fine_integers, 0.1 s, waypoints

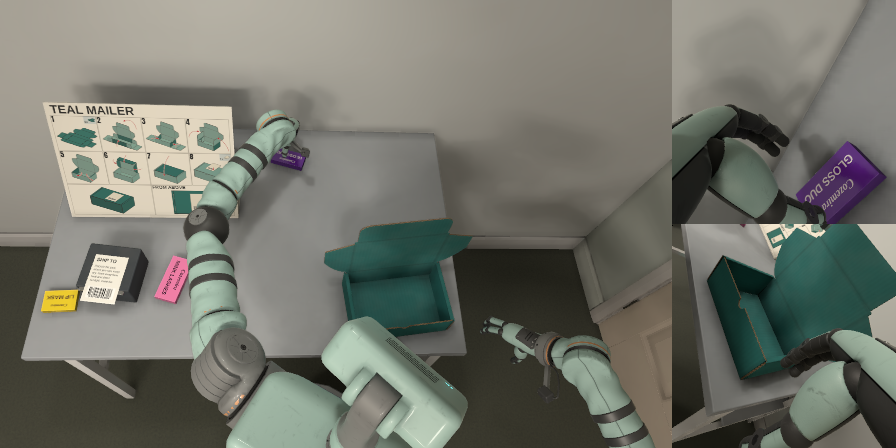R 429 -200 932, 3 8 -100, 34 94 8, 70, tips 12 -2 104, 17 81 105, 3 81 105. L 700 474 860, -1 9 -100, -98 -22 -1, 61, tips 13 -3 104, 18 -76 105, 3 -77 105. Base. Camera -23 36 1974, 45 17 -88, 47 -88 7
42908,-19957,93206,5348,30811,1278,7024,1231,-184,10445,1740,8102,10521,341,8100,10516,69970,47377,86046,-24055,19218,932,6135,1289,-256,10426,1783,-7647,10507,314,-7654,10538,0,0,0

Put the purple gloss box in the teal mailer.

42908,-19948,93206,5558,30740,1235,6994,1237,-76,10449,1736,8121,10517,346,8083,10485,69873,47405,83255,-23959,19328,929,6141,1301,-222,10424,1760,-7586,10531,316,-7673,10539,6,12,-6
